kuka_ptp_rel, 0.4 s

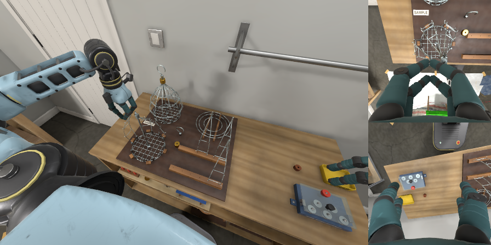R joints 110 71 -90 121 105 -103 -39, 386 -273 349, 0 0 -100, 0 100 0, 112, tips 19 -66 131, 19 66 131, -19 66 131, -19 -66 131. L joints 94 103 -84 127 -86 99 -56, 323 418 281, -1 3 -100, 17 -99 -3, 0, tips 19 7 131, 19 -7 132, -19 -5 131, -19 7 131. Torso joints 767. Base. Head 30 50. Camera 119 39 663, 56 32 -77, 50 -87 0

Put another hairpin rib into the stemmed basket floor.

L: GRIP(16.0)
L: SET_thumb({thumb_x 0.0, thumb_y 8.7, thumb_z 0.3})
L: SET_index({index_x 0.0, index_y -9.0, index_z -0.4})
L: SET_middle({middle_x 0.0, middle_y -11.2, middle_z 0.6})
L: SET_ring({ring_x 0.0, ring_y 7.2, ring_z 0.6})
